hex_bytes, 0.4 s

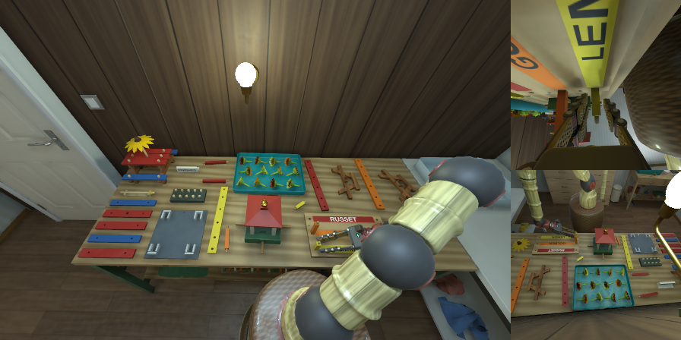R 301 860 325, -86 51 0, -1 -2 -100, 32. Base. Camera 924, 0 74 67, 100 0 0

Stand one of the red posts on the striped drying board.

78085363B800800800C1A800800800
